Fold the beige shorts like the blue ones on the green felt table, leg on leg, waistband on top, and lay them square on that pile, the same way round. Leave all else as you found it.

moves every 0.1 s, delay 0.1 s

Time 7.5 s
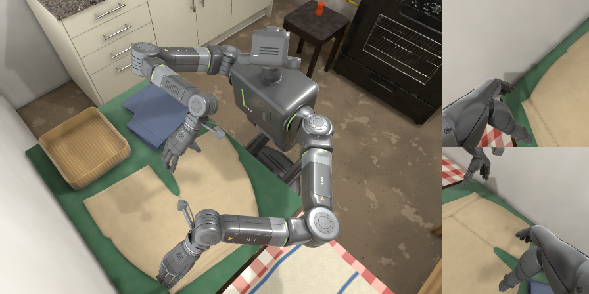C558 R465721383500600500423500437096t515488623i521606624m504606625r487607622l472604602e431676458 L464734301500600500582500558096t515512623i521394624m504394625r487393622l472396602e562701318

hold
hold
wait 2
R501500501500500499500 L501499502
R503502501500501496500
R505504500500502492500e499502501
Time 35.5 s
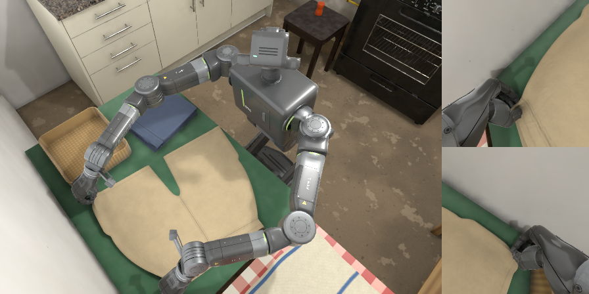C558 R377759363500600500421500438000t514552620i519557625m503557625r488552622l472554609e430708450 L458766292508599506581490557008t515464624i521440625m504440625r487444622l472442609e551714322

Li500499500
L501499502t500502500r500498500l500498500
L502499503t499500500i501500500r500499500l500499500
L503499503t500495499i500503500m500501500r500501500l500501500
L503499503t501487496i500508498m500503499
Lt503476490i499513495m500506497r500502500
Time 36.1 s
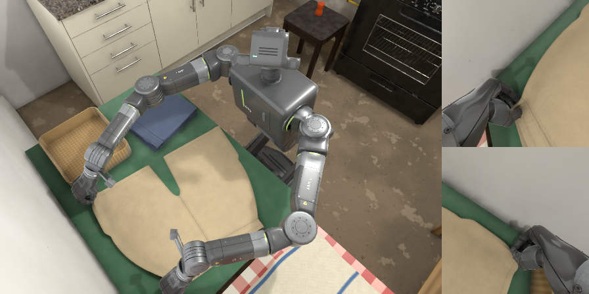C558 R377759363500600500421500438000t514552620i519557625m503557625r488552622l472554609e430708450 L459766293508599506581490558003t515459623i521442625m504441625r487444622l472442609e552715321

L501498502t504470484i499518492m501509496r500502500l501502500
hold
hold
Lm500508497
L501497501
L501492501r500501500
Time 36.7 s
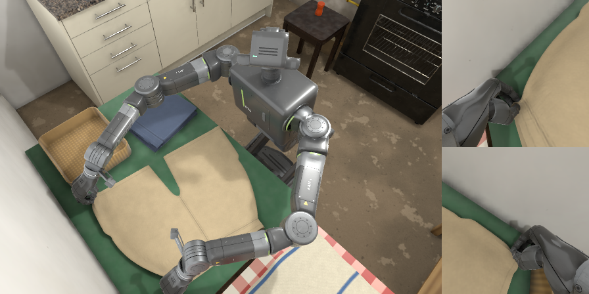C558 R377759363500600500421500438000t514552620i519557625m503557625r488552622l472554609e430708450 L459766293508599506581490557000t515453621i523442625m504443624r487446622l473444609e553714321

L501488501l500501500
L501487501i497519492e497492499
L501487501
L501487502
L501489502m500509496
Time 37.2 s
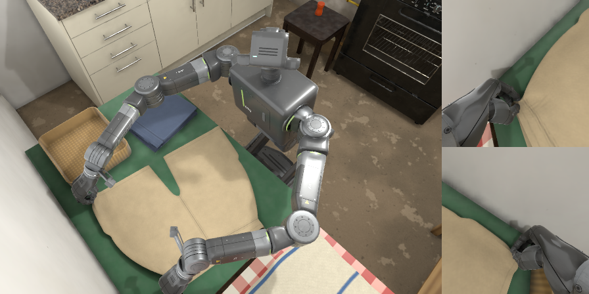C558 R377759363500600500421500438000t514552620i519557625m503557625r488552622l472554609e430708450 L460760293508599506581490557000t516452620i525442625m504443624r487447622l473445609e553711321

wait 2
Lt504477487
Lr500501500
hold
L500498501t504477487l500501500
R501495502 L501497501
R502491502499500501500 L502495501499499501500
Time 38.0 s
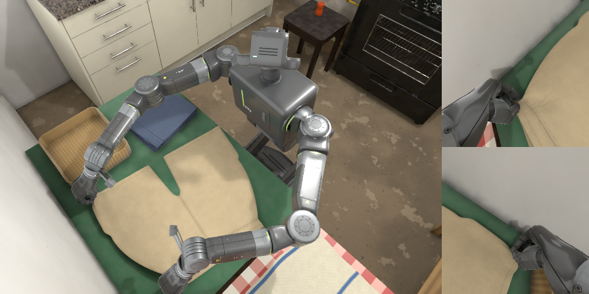C558 R377758363500600500421500438000t514552620i519557625m503557625r488552622l472554609e430708451 L460758293508599506581490558000t516452620i526442625m503444624r487448622l473446609e553711321

R503487502 L502493502498499502500i494519492
R504485503499499502500 L502491502498499503500
R504482503498499502500 L503490503498499503500t504477487
R504481504498499502500 L504490503498498503500
R505479504498499502500 L504489503497498503500t506477487i499521491
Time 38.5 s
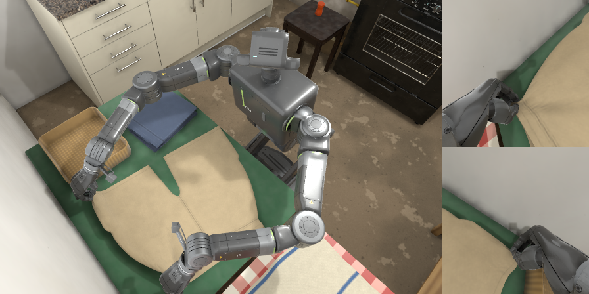C558 R379750364496600497422495437000t514552620i519557625m503557625r488552622l472554609e427705455 L461754294503600502580496560000t513451620i521441626m503444624r487448622l473446609e557710320

R505478504498499502500 L503489503497498503500
R506477504498499502500 L504488503497498504500
R507476505498499502500 L505487504497498504500m502509496r500501500
R508475506498499503500e497488511 L506487504497498504500t504476487
R509475507498499503500 L506487504497498504500
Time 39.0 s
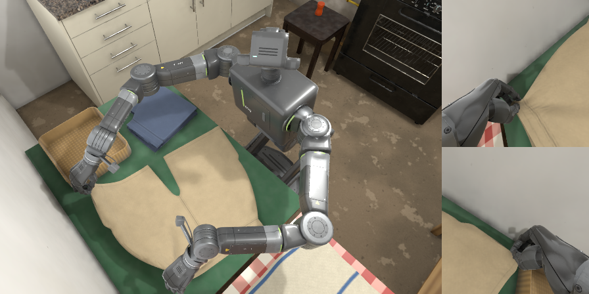C558 R382737366492599493424489436000t514552620i519557625m503557625r488552622l472554609e425700461 L463748295496600497578505563000t516451621i525442626m504443625r487449622l473446609e562709319

R511476508498499503500 L506487505497498504500
R512476509497499502500 L507487505497498504500l500501500
R512476509497498502500 L508487506497498504500
R512477510497498503500 L508487506497498504500
R514479510497499503500 L507488506497498503500
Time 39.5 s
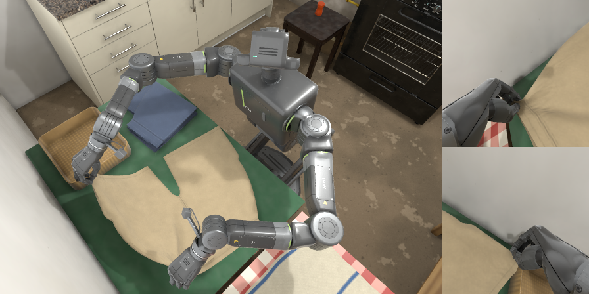C558 R387726369487598488426483435000t514552620i519557625m503557625r488552622l472554609e424695469 L466743297489599491575514565000t516451621i525442626m504443625r488449622l473447609e568708318

R514479510498499503500 L508489506497498503500
R513480509498499502500e499490511 L507489506497499503500e509495500
R512483509498499502500 L507490505497499503500
R511484509498499502500 L507491505497499503500
R510487508499499502500 L506493505498499502500
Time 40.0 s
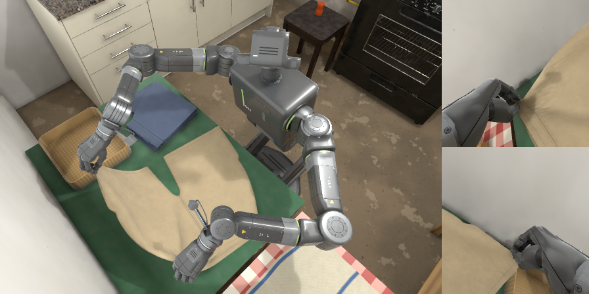C558 R394717374483597484428477434000t514552620i519557625m503557625r488552622l472554609e423691476 L469738299484598486572521566000t516451621i525442626m504443625r488449622l473447609e574706318

R509488507499499501500 L505493504499499502500
R508490505499499501500 L504494503499499501500
R505493504 L503496502499499501500
hold
hold
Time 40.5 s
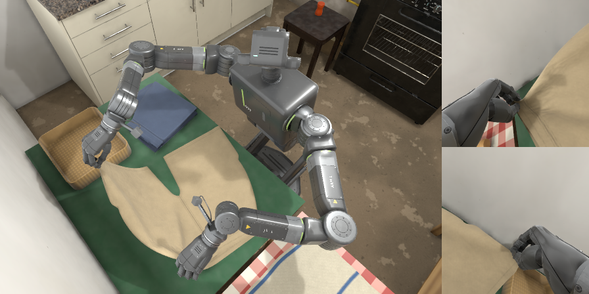C558 R397713376481597483429475434000t514552620i519557625m503557625r488552622l472554609e423690478 L471736300482597484570524567000t516451621i525442626m504443625r488449622l473447609e576706318

hold
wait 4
B497502498
B491506494
B482512488
B473519482
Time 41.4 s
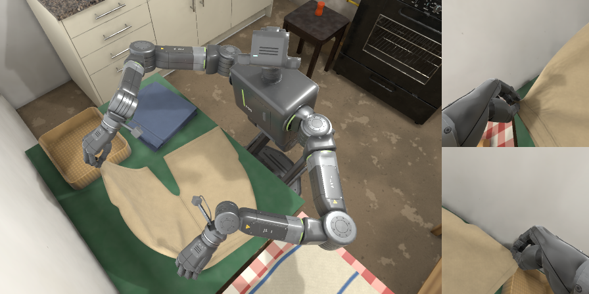C558 R399714379482597483428475435000t514552620i519557625m503557625r488552622l472554609e428690481 L472736302482597484572524565000t516451621i525442626m504443625r488449622l473447609e578706318

B466525477
B459529472
B454532468
B450536465
L500499501 B447538464
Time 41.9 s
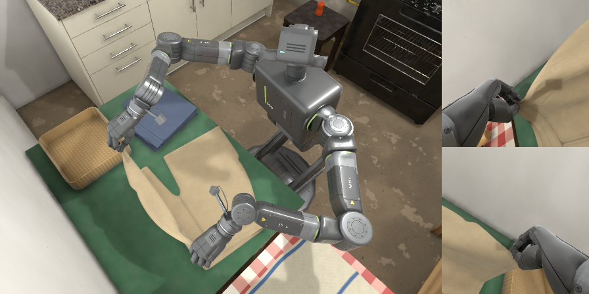C558 R421713397479597485421475443000t514552620i519557625m503557625r488552622l472554609e460690496 L484736313480597486578524557000t516451621i525442626m504443625r488449622l473447609e591706316

B446539463
B446539462
B446540462
B449537465
B453534467
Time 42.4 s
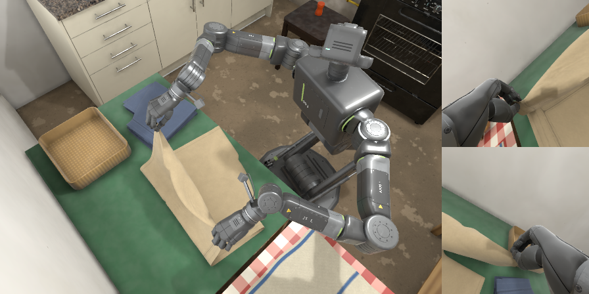C558 R448713415478597488415475454000t514552619i519557625m503557625r488552622l472554609e503690508 L500736323479597489585524547000t516450621i525442626m504443625r488449622l473447609e607706313

B457531470
B463527474
B470521480
B478515485
B486509491
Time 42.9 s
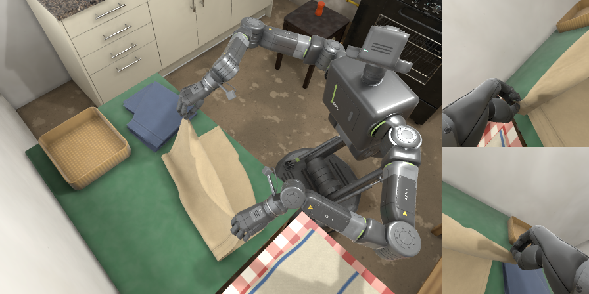C558 R471713426476597490411474463000t514552619i519557625m503557625r488552622l472554609e531690513 L514736330477597491589524538000t516450621i525442626m504443625r488449622l473447609e617706310

Lt504477486
hold
R499499501
hold
hold
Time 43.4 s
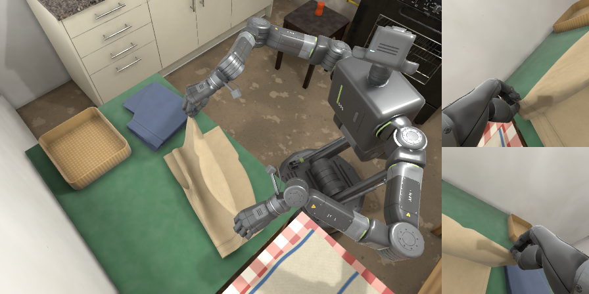C558 R471714427477597491410475463000t514552619i519557625m503557625r488552622l472554609e533690514 L513736331478597491590524537000t516450621i525442626m504443625r488449622l473447609e618706309

hold
hold
hold
hold
hold
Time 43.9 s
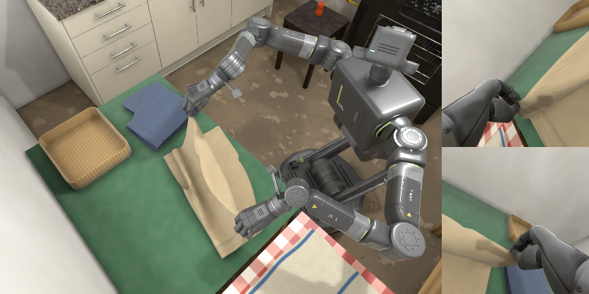C558 R472713427476597491410475463000t514552619i519557625m503557625r488552622l472554609e533690514 L514736330477597491590524537000t516450621i525442626m504443625r488449622l473447609e618706309

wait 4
R500498501
R500496500499500501500 L500497500499500501500
R499493499499499503500 L500495500499499503500
R498491499498499504500 L500494500499499504500
R498489499498499505500 L500494499498499504500
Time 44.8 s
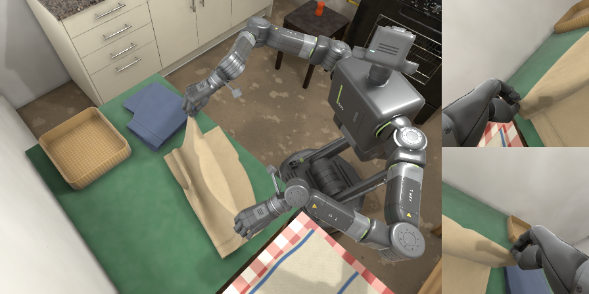C558 R471712427474596489411472463000t514552619i519557625m503557625r488552622l472554609e533690514 L514735330475596490589527538000t516450621i525442626m504443625r488449622l473447609e619706309

R497488498497498506500 L500493498497499505500
R496487497497498506500 L499493498497498505500
R496487497497498506500 L499492499498498506500
R497487498497499506500 L499492499498499506500
R497488498497499506500 L499493498497499505500
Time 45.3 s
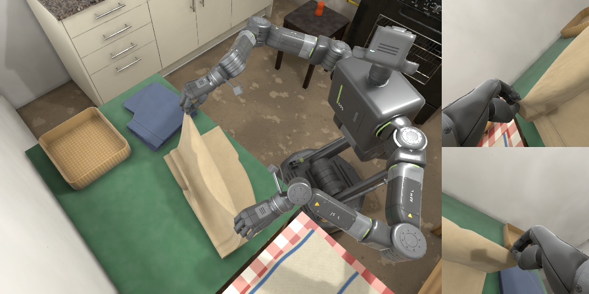C558 R469705425465592484416461462000t514552619i519557625m503557625r488552622l472554609e533690515 L513732329466593485585537539000t516450621i525442626m504443625r488449622l473447609e620707309

R497489498498499505500 L499494499497499504500
R498491499498499504500 L500495500498499504500
R499493499499499503500m501489495 L500496500499499503500
R500495500499499502500 L500497500
L501497500
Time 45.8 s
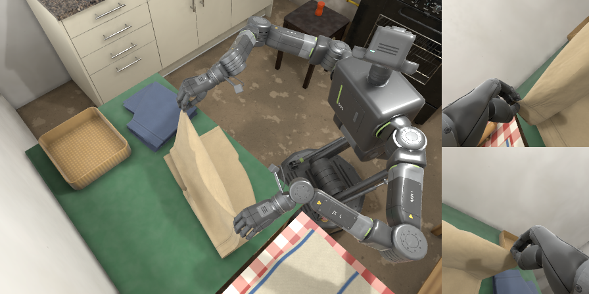C558 R467701423458589480420454462000t513552619i519557625m503557626r488552622l472554609e533690515 L512729328461590481581543539000t516450621i525442626m504443625r488449622l473447609e620708309

L501498500
R501499501500500501500
hold
hold
hold
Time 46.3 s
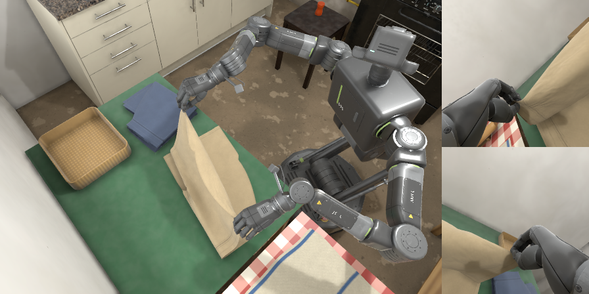C558 R467701423457588480421453462000t513552619i519557625m503557626r488552622l472554609e533691515 L512729328461590481581543539000t516450621i525442626m504443625r488449622l473447609e620708309

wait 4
R498497500 L500497500499500501500
R496495498 L499497499499499502500
R495493497499499501500 L498496499499499502500
R493493496499499502500 L497496498499499502500
R491493496499499502500 L497495498499499502500
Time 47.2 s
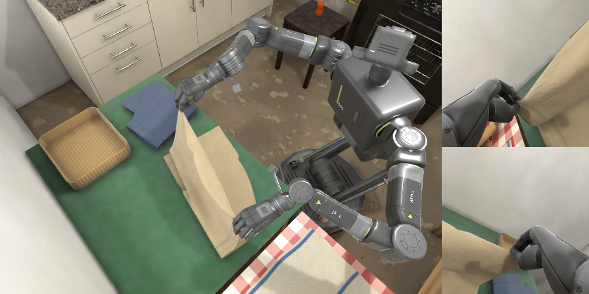C558 R464699422456587479422451461000t513552619i519557625m503557626r488552622l472554609e533690513 L510728327459589479580546539000t516450621i525442626m504443625r488449622l473447609e620708309

R490492495499499502500 L497495498499499503500
R490492494499499503500e498496490 L496495497499499503500
R489492493498499503500e498495489 L495495496498499503500
R488492493498499503500 L495495497498499503500
R487492493499499503500 L495495497498498503500
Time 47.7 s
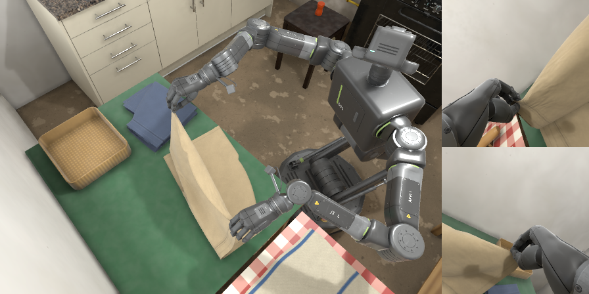C558 R457695417453585476425447461000t513552619i519557625m503557626r488552622l472554609e532689508 L508726324455586476576551539000t516450621i525442626m504443625r488449622l473447609e619708309

R486493493499499503500 L495496497498498503500
R487494492498498502500 L495496496498499504500
R488495493498499502500 L495496496499499503500
R489495493499499503500 L496496497499499503500
R489495494499499503500 L496496498498499503500
